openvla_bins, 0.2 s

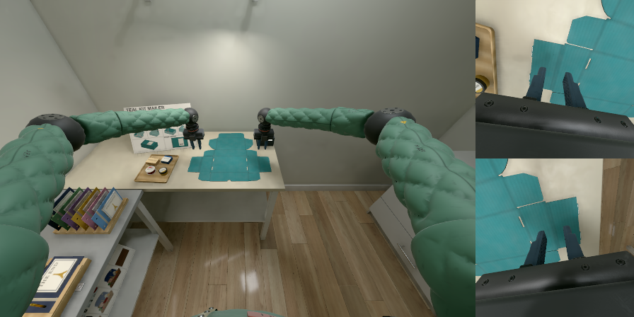R 149 -69 1010, 0 74 67, 100 0 0, 30. L -252 -70 1009, 0 74 67, 100 0 0, 31. Base. Head 0 42. Camera 1544, 0 -73 -68

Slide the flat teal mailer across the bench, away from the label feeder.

133 126 164 130 129 128 0 125 126 163 128 127 129 0 128 128 128 128 128
